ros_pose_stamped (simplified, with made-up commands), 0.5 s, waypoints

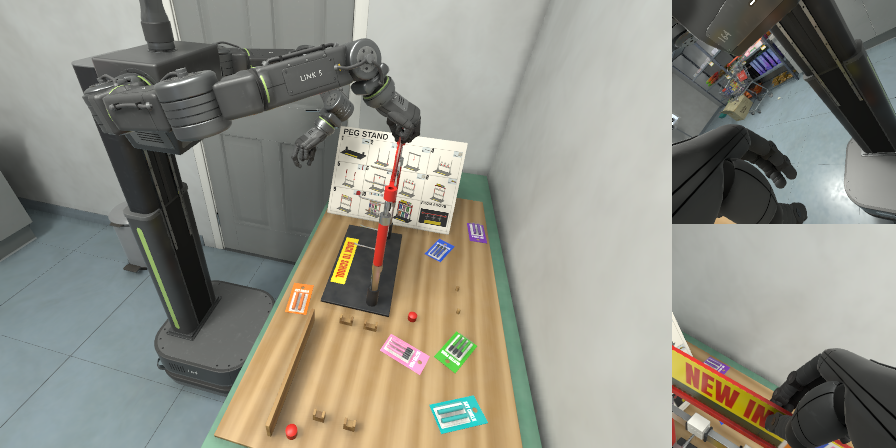R 672 -79 411, 1 32 -95, 100 0 1, 0, tips 14 33 104, 20 43 105, 7 44 102, -9 36 47, -18 35 43. L 382 113 212, -6 -6 -100, 73 68 -9, 21, tips 12 -23 105, 20 -57 106, 5 -57 105, -8 -34 55, -18 -33 50. Base. Camera 688 -805 706, -16 78 -60, 97 24 4
right_pose: {position: {x: 0.6720, y: -0.0791, z: 0.4110}, orientation: {x: -0.697, y: -0.699, z: -0.120, w: 0.110}}
right_gripper: {position: 0.0000}
right_thumb: {thumb_x: 0.0141, thumb_y: 0.0328, thumb_z: 0.1036}
right_index: {index_x: 0.0201, index_y: 0.0434, index_z: 0.1047}
right_middle: {middle_x: 0.0070, middle_y: 0.0438, middle_z: 0.1023}
right_ring: {ring_x: -0.0087, ring_y: 0.0362, ring_z: 0.0467}
right_little: {little_x: -0.0181, little_y: 0.0347, little_z: 0.0428}
left_pose: {position: {x: 0.3815, y: 0.1134, z: 0.2116}, orientation: {x: -0.398, y: -0.916, z: 0.042, w: 0.016}}
left_gripper: {position: 0.0214}
left_thumb: {thumb_x: 0.0122, thumb_y: -0.0226, thumb_z: 0.1047}
left_index: {index_x: 0.0197, index_y: -0.0565, index_z: 0.1059}
left_middle: {middle_x: 0.0052, middle_y: -0.0567, middle_z: 0.1053}
left_ring: {ring_x: -0.0085, ring_y: -0.0337, ring_z: 0.0555}
left_little: {little_x: -0.0181, little_y: -0.0326, little_z: 0.0499}
base: {forward: 0.0000, left: 0.0000, turn_left: 0.000}

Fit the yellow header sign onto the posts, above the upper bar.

right_pose: {position: {x: 0.6723, y: -0.0801, z: 0.4073}, orientation: {x: -0.703, y: -0.693, z: -0.116, w: 0.113}}
right_thumb: {thumb_x: 0.0176, thumb_y: 0.0578, thumb_z: 0.0906}
right_index: {index_x: 0.0158, index_y: 0.0284, index_z: 0.0965}
right_middle: {middle_x: 0.0047, middle_y: 0.0344, middle_z: 0.0964}
right_ring: {ring_x: -0.0090, ring_y: 0.0356, ring_z: 0.0471}
right_little: {little_x: -0.0175, little_y: 0.0339, little_z: 0.0435}
left_pose: {position: {x: 0.3814, y: 0.1133, z: 0.2117}, orientation: {x: -0.398, y: -0.916, z: 0.042, w: 0.016}}
left_gripper: {position: 0.0212}
left_thumb: {thumb_x: 0.0123, thumb_y: -0.0225, thumb_z: 0.1047}
left_index: {index_x: 0.0196, index_y: -0.0566, index_z: 0.1059}
left_middle: {middle_x: 0.0053, middle_y: -0.0561, middle_z: 0.1053}
left_ring: {ring_x: -0.0085, ring_y: -0.0337, ring_z: 0.0551}
left_little: {little_x: -0.0177, little_y: -0.0327, little_z: 0.0494}
base: {forward: 0.0000, left: 0.0001, turn_left: 0.000}
